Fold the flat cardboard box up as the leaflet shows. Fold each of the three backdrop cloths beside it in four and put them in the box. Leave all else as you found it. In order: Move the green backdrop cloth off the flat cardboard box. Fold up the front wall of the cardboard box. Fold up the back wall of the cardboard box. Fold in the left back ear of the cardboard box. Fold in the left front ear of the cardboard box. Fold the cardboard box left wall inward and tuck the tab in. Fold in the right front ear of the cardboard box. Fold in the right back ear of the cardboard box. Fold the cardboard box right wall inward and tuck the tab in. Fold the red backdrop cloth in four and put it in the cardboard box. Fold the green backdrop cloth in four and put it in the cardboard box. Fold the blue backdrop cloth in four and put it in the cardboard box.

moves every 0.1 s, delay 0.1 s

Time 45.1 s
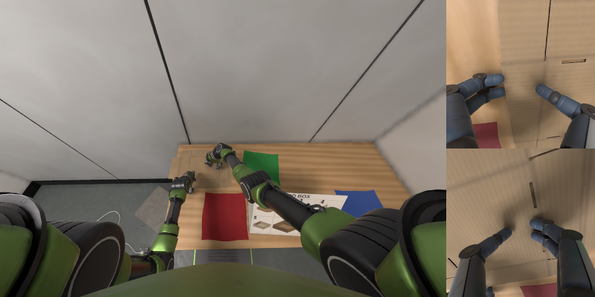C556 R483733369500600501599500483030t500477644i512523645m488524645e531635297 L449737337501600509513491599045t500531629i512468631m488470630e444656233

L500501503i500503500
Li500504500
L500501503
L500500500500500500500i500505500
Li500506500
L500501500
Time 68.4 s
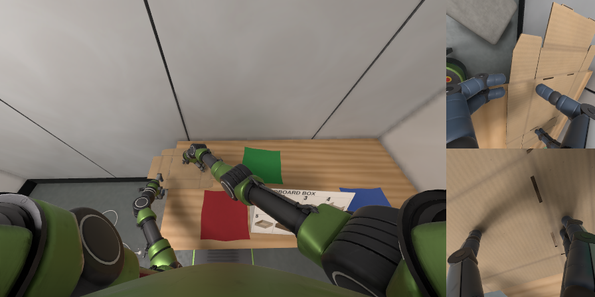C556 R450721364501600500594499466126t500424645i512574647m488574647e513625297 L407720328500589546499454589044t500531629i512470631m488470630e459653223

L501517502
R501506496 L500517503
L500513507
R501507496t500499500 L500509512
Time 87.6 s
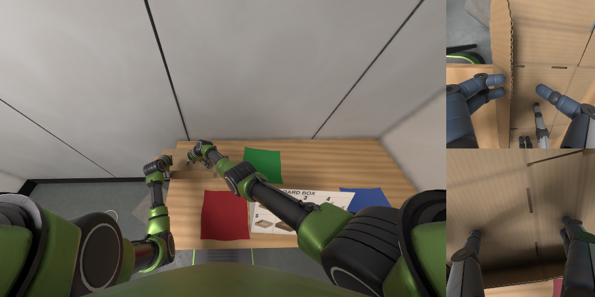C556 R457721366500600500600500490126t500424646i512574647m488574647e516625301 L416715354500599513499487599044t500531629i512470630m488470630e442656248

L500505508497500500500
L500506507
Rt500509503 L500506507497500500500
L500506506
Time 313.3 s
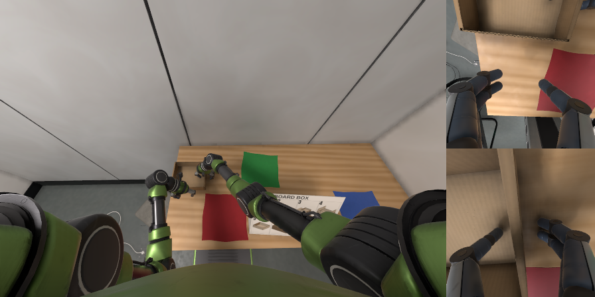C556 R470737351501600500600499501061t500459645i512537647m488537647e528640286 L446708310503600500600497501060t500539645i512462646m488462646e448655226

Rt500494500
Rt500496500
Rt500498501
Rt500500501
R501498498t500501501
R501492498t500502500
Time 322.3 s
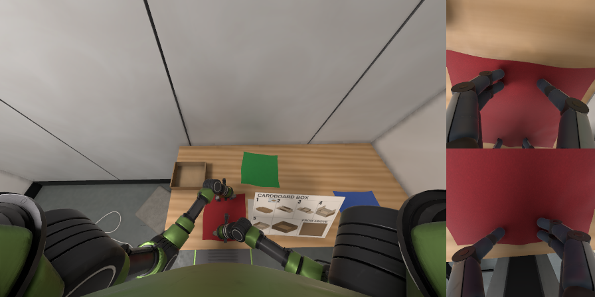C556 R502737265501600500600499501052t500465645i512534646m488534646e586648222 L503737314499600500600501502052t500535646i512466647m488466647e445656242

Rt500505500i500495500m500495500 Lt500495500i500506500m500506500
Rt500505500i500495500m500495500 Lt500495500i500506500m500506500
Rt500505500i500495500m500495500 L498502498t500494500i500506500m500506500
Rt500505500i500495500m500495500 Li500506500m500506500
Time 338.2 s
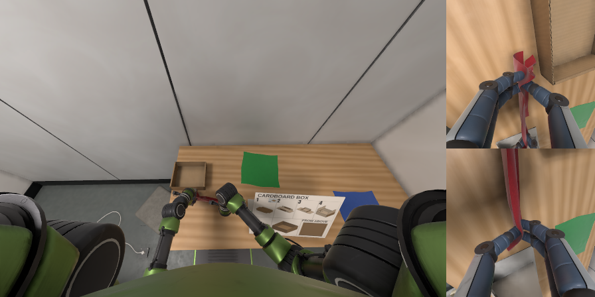C556 R505720301507593537515463592000t500494646i512505647m488506647e563655234 L457720309508597523533476591000t500508645i512498647m488498647e442645197

R499516482 L497516482
R499517482 L498516482
R499517482 L498516482
R499516482 L497516482
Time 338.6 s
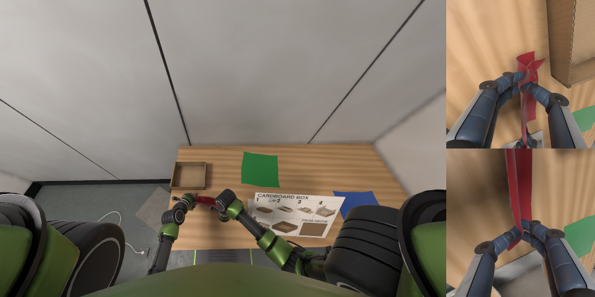C556 R504725295507593537515463592000t500494646i512505647m488506647e565655233 L456725303508597523533476591000t500508645i512498647m488498647e443643194

R498516482 L497516482
R499516481 L497516482
R499517481 L497516482
R499516482 L497516482
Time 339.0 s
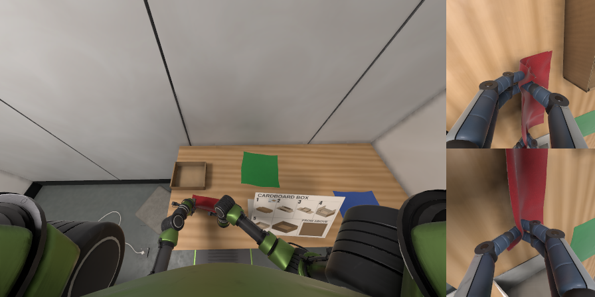C556 R503730290507593537515463592000t500494646i512505647m488506647e567655232 L455730298508597523533476591000t500508645i512498647m488498647e444642192

R499516482 L497516482
R499514485 L498514485
R499511487 L498511488
hold
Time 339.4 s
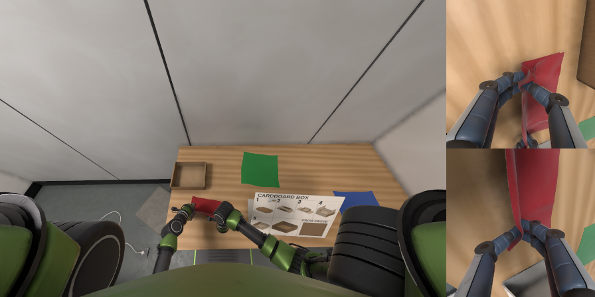C556 R502734286507593537515463592000t500494646i512505647m488506647e569654232 L455734293508597523533476591000t500508645i512498647m488498647e445641190

R501504495
hold
hold
hold
R502501499500500500500
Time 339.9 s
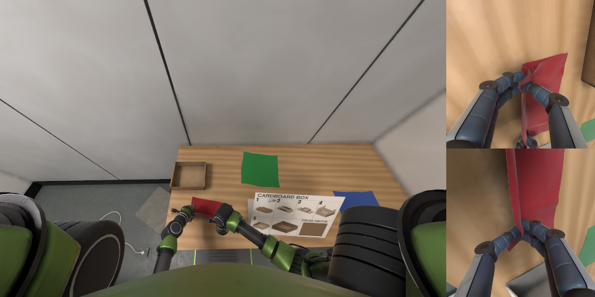C556 R502735284507593537515463592000t500494646i512505647m488506647e569654232 L454735292508597523533476591000t500508645i512498647m488498647e446640190

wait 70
R500500500
hold
hold
hold
hold
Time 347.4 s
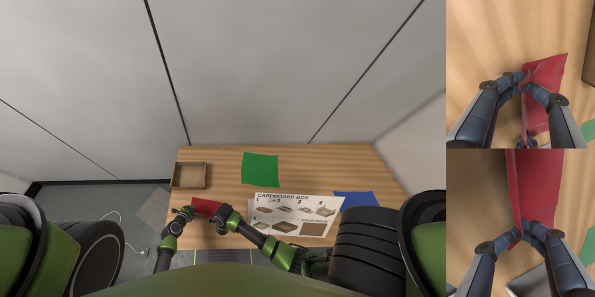C556 R502735284507593537515463592000t500494646i512505647m488506647e569654233 L454735292508597523533476591000t500508645i512498647m488498647e446640190

Rt500520489i500485493m500485492 Lt500481490i500514492m500514492
Rt500507495i500497497m500496496 Lt500493496i500502497m500502497
Rt500494499i500507499m500507499 Lt500505499i500490499m500490499
Rt500490500i500510500m500509500 Lt500508501i500488500m500488500
Rt500489501i500510501m500510501 Lt500510501i500487500m500488500
Rt500493501i500506501m500506501 Lt500506501i500493501m500493501
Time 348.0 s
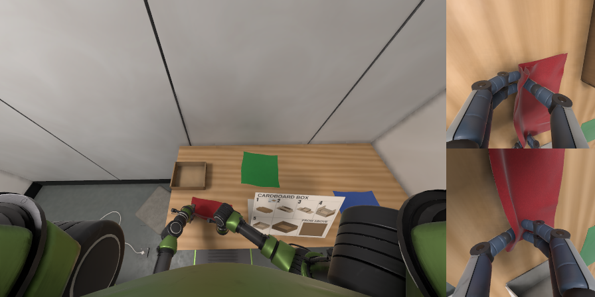C556 R502735284507593537515463592007t500487645i512512646m488512646e569654233 L454735292508597523533476591007t500513645i512489646m488489646e446641190

Rt500498500i500502500m500502500 Lt500502500m500498500
hold
R500500496 L500500496i500501500
R500501491 L500500491
R499501486 L499500486
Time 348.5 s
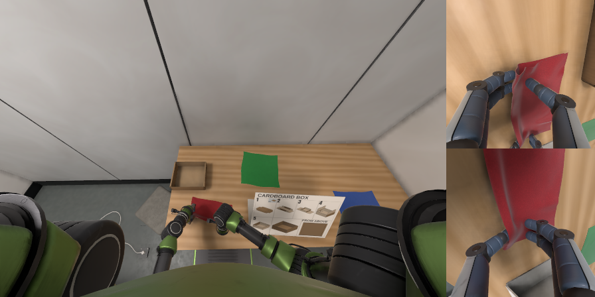C556 R502735283507593537515463592015t500483646i512515647m488515647e570654232 L454735291508597522533476591015t500517645i512485647m488485646e447640189

R499501484500500501500 L499501484
R498501484 L499501484500499500500
R498501484 L499500484
R497501484 L498500484
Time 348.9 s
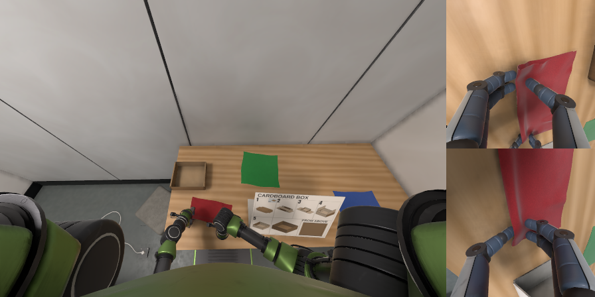C556 R501736278506593537515463591015t500483646i512515647m488515647e572654232 L454736286508597523532476592015t500517645i512485647m488485646e448638186

R497501484 L497500484
R498500488 L498500488
hold
R500500497 L500500497
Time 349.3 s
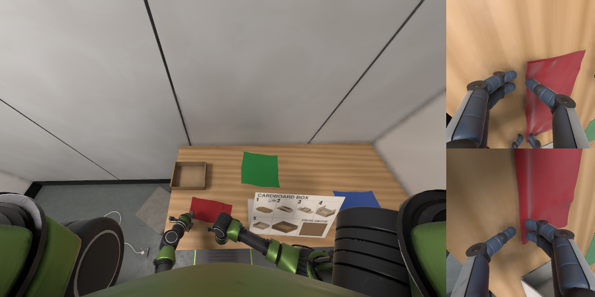C556 R501736274506593537515463591015t500484646i512515647m488515647e574654233 L453736282508597522532476592015t500517645i512485647m488485646e452636184

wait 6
R500500501
hold
hold
hold
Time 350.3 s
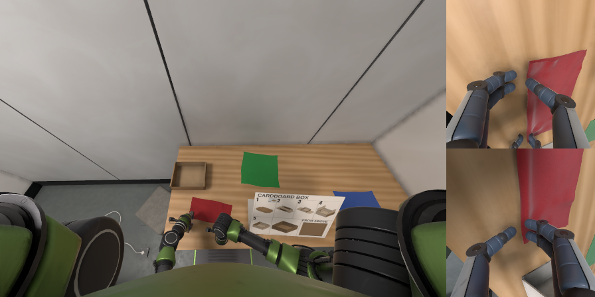C556 R501736274506593537515463592014t500484645i512515647m488515647e574653233 L453736282508597523532476592015t500517645i512485647m488485646e453636184

R499497498t500497501i500502500m500502500 L500497499500501501500t500502500i500498500m500498500
R499494496499501501500t500487500i500510500m500510500 L500493497499501501500t500510500i500489500m500490500
R499488493497502501500t500480500i500518500m500518500 L500487497498503501500t500518500i500481500m500481500
R499483491495504501500t500480500i500521500m500521500 L500483498497504501500t500520500i500479500m500480500
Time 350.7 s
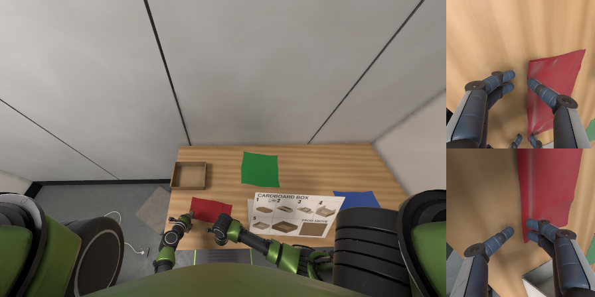C556 R500735273506593536516463592026t500477646i512520647m488520647e574653233 L453735281508597522533477591025t500522645i512480647m488480646e453635183

R499480492493506501500i500515500m500515500 L500480502496506501500
R499479493493509502500 L501479507496507502500
R499480495493511502500 L501480512496508502500i500497500
R499482496494512501500 L502482516496508502500
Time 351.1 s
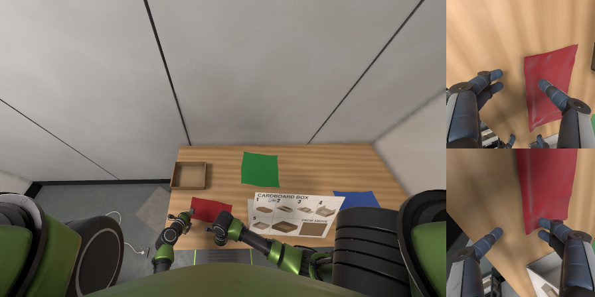C556 R500728270507596528525471592059t500461646i512537647m488537647e575653232 L453728283507598517540481590059t500539645i512462647m488463646e454635183

R499486498495510501500 L502486515497507501500
R500490499497508501500 L502490513498505501500
R500494499498505501500
L501497504
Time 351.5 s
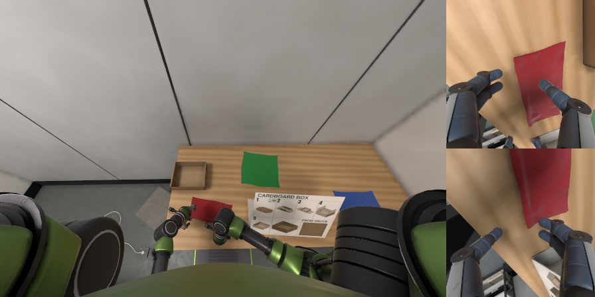C556 R500724269508597523534476591060t500461646i512538647m488538647e576653231 L454724287507599514546484587060t500539645i512462647m488463646e452637185

L500499502500501500500
L500499501
hold
hold
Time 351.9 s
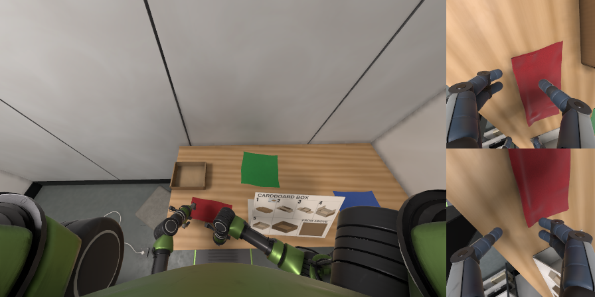C556 R500724269508597522535476590060t500461646i512538647m488538647e575653231 L454724287507599514547484587060t500539645i512462647m488463646e452637186

R498499500500503500500 L502499504499503500500
R496498500499507501500 L505499508498506500500
R493497499498513502500 L508498515497511500500
R491497499498517503500 L512497519496515500500
R489497499498519504500 L514497522495518500500
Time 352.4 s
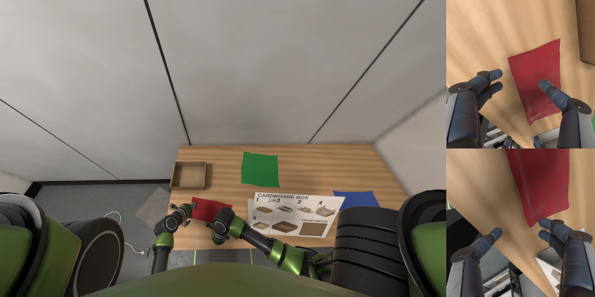C556 R498723269509597521543477587060t500461646i512538647m488538647e575653231 L456723290508599511554486583060t500539645i512462647m488463646e450640190

R488497500498520504500 L515497522495519501500
R488498501498520504500 L516498521495519501500
R487498502499520505500 L517498519495519501500
R487499502499520505500 L517499518495519500500
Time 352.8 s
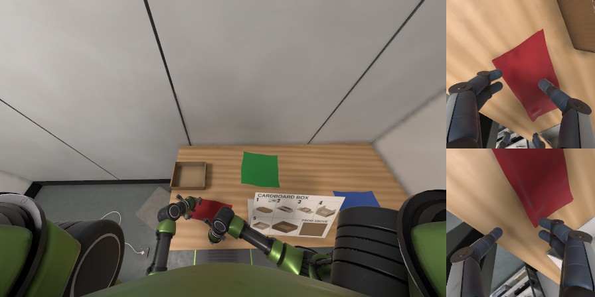C556 R495722269509598516562481576060t500461646i512538647m488538647e575653231 L460722297509600504570491571060t500539645i512462647m488463646e445646200

R487499503500520505500 L517499517495519500500
R487500505500521505500 L518499515495519500500
R486500506501521505500 L518499514495519501500
R486500507501521505500 L518499512495519501500
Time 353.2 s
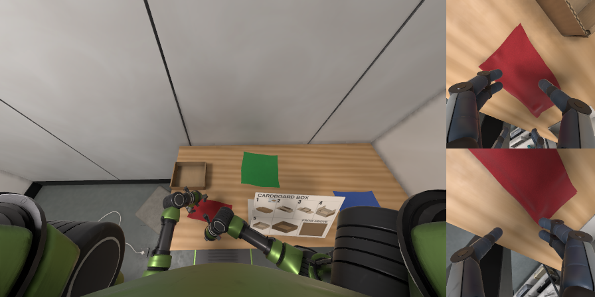C556 R491722270508599514577485562060t500461646i512538647m488538647e575653231 L465722301508600498582494557060t500539645i512462647m488463646e444650208

R486500508502520505500 L517500511495519501500
R487501509502520505500 L517501509495519501500
R487502510503520505500 L517502508495519501500
R488504512503520504500 L517503506495519501500
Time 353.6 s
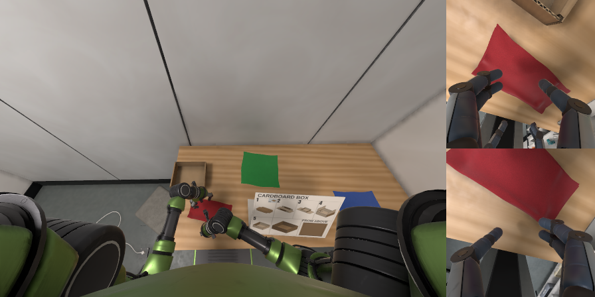C556 R486723273506599514591489540060t500461646i512538647m488538647e574653232 L471723305505599490593499536060t500539645i512462647m488463646e442654221

R488505513504520504500 L516504505495519501500
R489506513504520504500 L515506504495519501500
R489507513504520504500 L515507503496519501500
R490509514505521503500 L514509502496519501500
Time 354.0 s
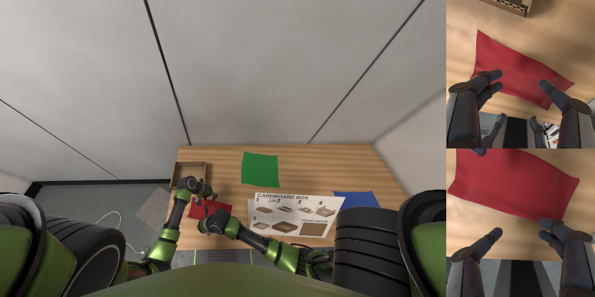C556 R482724277505598517598492518060t500461646i512538647m488538647e572654233 L476724307501599484599502515060t500539645i512462647m488463646e442655231

R491510515505521503500 L513510501496519501500
R492514515505520502500 L512514499496519501500
R493518514504518502500 L510518498496518502500
R495519511503515501500 L508519498497515501500
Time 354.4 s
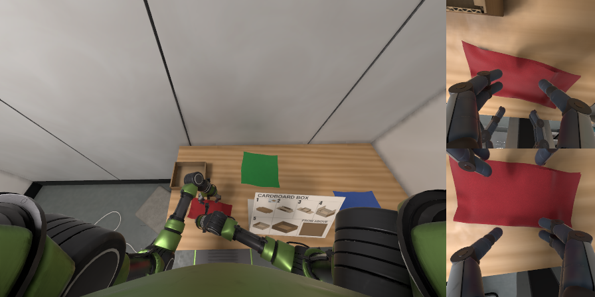C556 R479727282507598520600494497060t500461646i512538647m488538647e570654235 L480727307496598481600503497060t500539645i512462647m488463646e443656237

R497517508502511501500 L505517498498511501500
R499512504 L503512498
R499506501501503500500
hold
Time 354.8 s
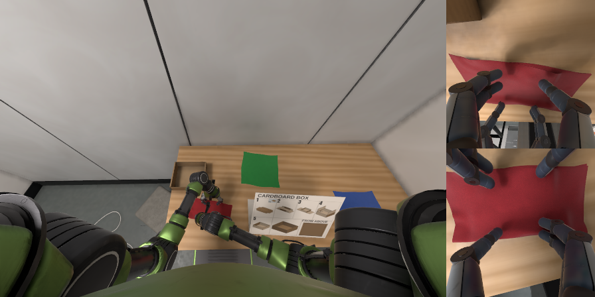C556 R478733285509597521598495482060t500461646i512538647m488538647e567655237 L482733307492597478598504482060t500539645i512462647m488463646e445656242

L500500499
hold
hold
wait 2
R501499499
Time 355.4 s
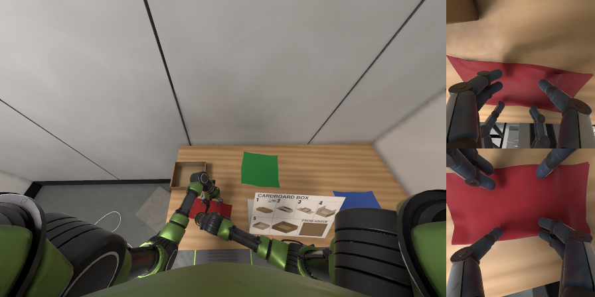C556 R478734285509597521598495482060t500461646i512538647m488538647e566655237 L482734307492597478598504482060t500539645i512462647m488463646e445656242

hold
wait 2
R500502499 L500502500
R500504500 L500504500
R500506500 L500505501
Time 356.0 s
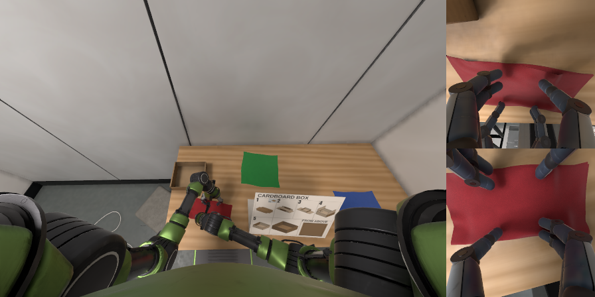C556 R478734285509597521598495482060t500461646i512538647m488538647e566655237 L482734307492597478598504482060t500539645i512462647m488463646e445656243

R500506500 L501505501
hold
L501502500
hold
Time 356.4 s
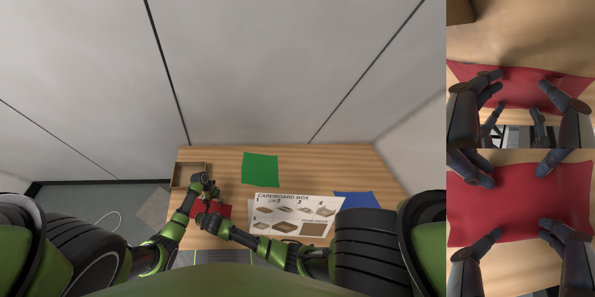C556 R478736285509597521598495482060t500461646i512538647m488538647e566655237 L482736307492597478598504482060t500539645i512462647m488463646e445656243

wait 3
R501501500 L500500499
R501502500 L499502499
R501503500 L499503498
R500503500 L499503498
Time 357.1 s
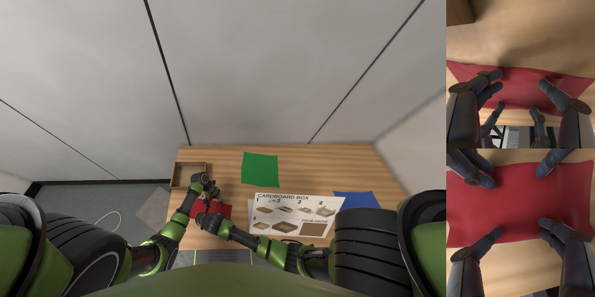C556 R478736285509597521598495482060t500461646i512538647m488538647e566655237 L482736307492597478598504482060t500539645i512462647m488463646e445656244

R500503500 L500502498
R500504500
Rt500499500 L500502499
R501503500
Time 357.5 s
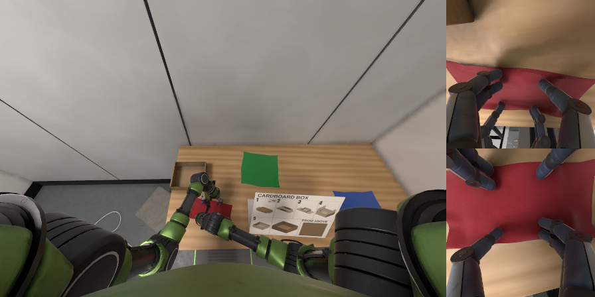C556 R478737286508597521598496482059t500462646i512538647m488538647e566655237 L482737307492597479598504482060t500539645i512462647m488463646e445656244

Rt500498500
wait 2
Rt500505500i500495500m500495500 Lt500495500i500505500m500505500
hold
Ri500495500
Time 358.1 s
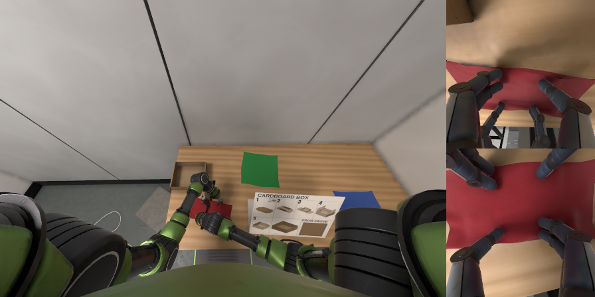C556 R478737286508597521598496482055t500464645i512535647m488536647e565655237 L482737307492597479598504482055t500536645i512463647m488466646e445656244

Rt500505500i500495500m500495500 L500501499500500501500t500495500i500505500m500505500
Rt500505500i500495500m500495500 Lt500495500i500505500m500505500
R502503499500500498500i500495500m500495500 Li500505500m500505500
Rt500505500i500495500m500495500 L500502499500500501500t500495500i500505500m500505500
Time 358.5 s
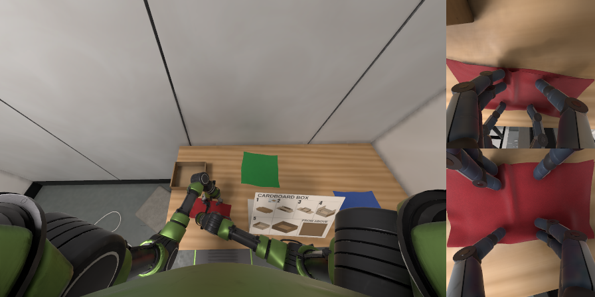C556 R478737286508597521598496482047t500467645i512529647m488532647e565655237 L482737307491597479598505482046t500532645i512467647m488471646e445656244

Rt500505500i500495500m500495500 Li500505500m500505500
Ri500495500m500495500 Lt500496500i500505500m500505500
R503503499500500498500t500505500i500495500m500495500 L499502499500500502500t500496500i500505500m500505500
Rt500505500i500495500m500495500 Lt500496500i500505500m500504500
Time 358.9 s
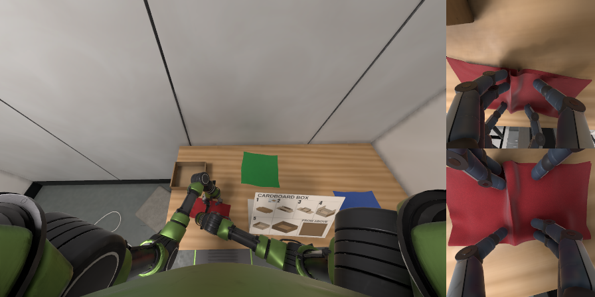C556 R478737286509597522598495482038t500470645i512524647m488527647e565655238 L482737307491597479598505482038t500529645i512472647m488476646e445656244

R502504499499500497500i500495500m500495500 L500501499501500502500t500496500i500505500m500505500
Rt500505500i500495500m500495500 Lt500496500i500505500m500504500
R502503499499500497500i500495500m500495500 L500502499501500502500t500496500i500505500m500504500
Rt500505500i500495500m500495500 L499502499t500496500i500505500m500504500
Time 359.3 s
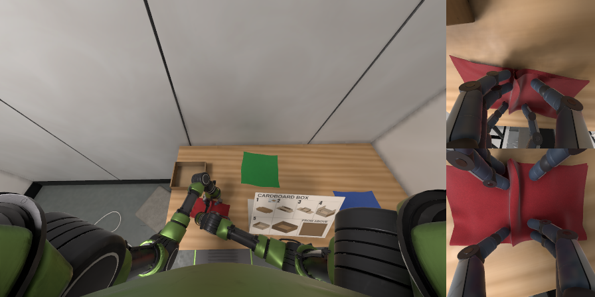C556 R477737286510597521598494482030t500473645i512518647m488522647e564655238 L482737307489597479598507482029t500525645i512477647m488481646e445656244

R503504498500500497500i500495500m500495500 L499502499500500502500t500496500i500505500m500504500
Rt500505500i500495500m500495500 Li500505500m500504500
Ri500495500m500495500 L500501499t500497501i500505500m500505500
R503503499t500504500i500494500m500495500 Lt500497501i500505500
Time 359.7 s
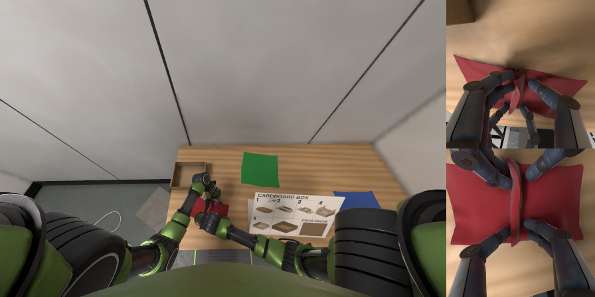C556 R477737286511597522598492482021t500477645i512513647m488517647e564655238 L482737307488597479598508482020t500521645i512482647m488486646e445656244

Rt500504500i500494500m500495500 L500502499t500496500i500505500m500505500
Rt500504500i500494500m500495500 Lt500495500i500505500m500505500
Rt500504501i500494500m500495500 Lt500495500i500505500m500505500
Rt500504500i500494499m500495500 Li500505500m500505500
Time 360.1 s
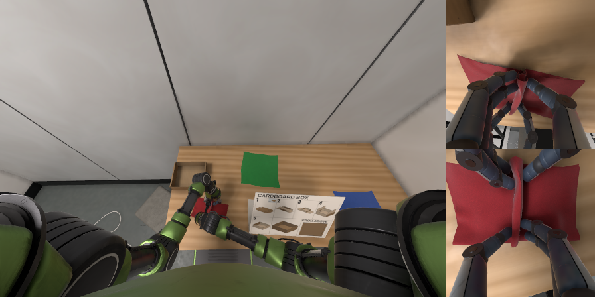C556 R478737286512597521598492482012t500480645i512507647m488513647e564655238 L482737307488597479598508482011t500517645i512486646m488490647e445656244

Rt500504500i500494499m500495500 L500501499t500496500i500505500m500505500
Rt500505500m500495500 Lt500495500i500505500m500505500
Rt500505500i500497500m500495500 Li500505500m500505500
Rt500505500m500495500 Lt500495500i500505500m500505500
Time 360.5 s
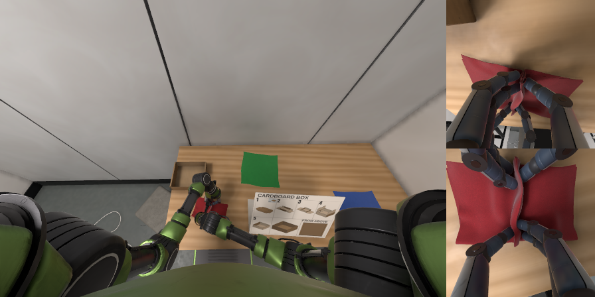C556 R478737286513597521598491482003t500485646i512502647m488508647e564655238 L482737307487597479598509482003t500512646i512491647m488495647e445656244

Rt500506500m500495500 Lt500494500i500501500m500505499
Rt500506500m500495500 Lt500498500m500503499
R501504499t500507499m500494500 Lt500490496i500508497m500510496
Rt500510496i500491496m500493497 Lt500482491i500516494m500517492
Rt500518491i500485492m500486493 Lt500476487i500520491m500521489
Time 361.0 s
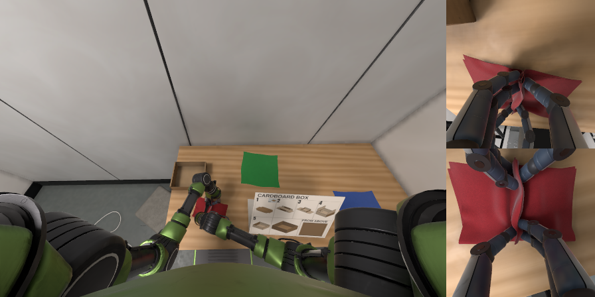C556 R478736286513597521598491482000t500488647i512504648m488506647e564655238 L482736307487597479598509482000t500511646i512491647m488496648e445656244

Rt500524486i500479488m500481490 Lt500477487m500521489
Rt500523487
Rt500522488i500480489
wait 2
R501497498 L500496500
R501490498 L500489500
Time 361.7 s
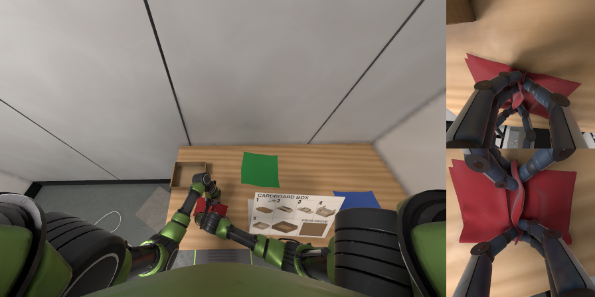C556 R478737286513597521598491482000t500490645i512503648m488504646e564655238 L482736307487597479598509482000t500510645i512493646m488496648e445656244

R500479498500500501500 L500478500500500499500
R500469499500500502500t500519490i500482490m500485493 L500469500500501498500
R500463498500500503500t500516492i500484492m500487494 L500464499500500497500
R501462498t500518491i500482491m500486494 L500462499
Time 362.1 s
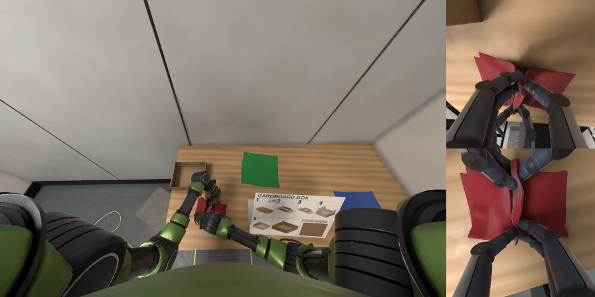C556 R478730286512597521598492482000t500490645i512503648m488504646e567655237 L482730307489597479598508481000t500509645i512495646m488496648e445656241

R500461499500500502500t500521489i500481490m500484492 L499461500500500498500
R500461501500500502500i500480489m500483491 L499461502499500498500
R499462503500499502500 L498461504499499498500
R498462505500498502500 L497462506499498498500
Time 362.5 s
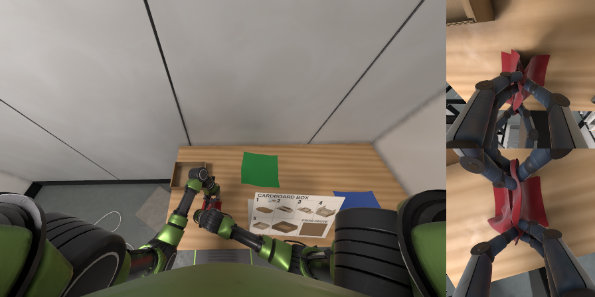C556 R478719286509597521598495482000t500490645i512503648m488503646e569655236 L482719307491597479598505482000t500509645i512495646m488496648e444656240

R497463508500497502500 L496462509500497498500
R497464510501497502500 L494463512500497498500
R495466514501497502500 L493466516500497498500
R493469518501497501500 L491469520500497498500
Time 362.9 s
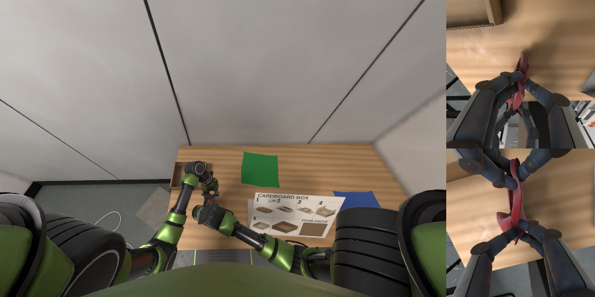C556 R477706289506597522599498485000t500490645i512503648m488503646e568655235 L480706310494597478599502484000t500509645i512495646m488496648e445656242

R491473523500496501500 L489473524499496499500
R490478527500496501500 L488477528499496499500
R489483530500496501500 L486482531500496499500
R488488531500497501500 L485487533500496499500
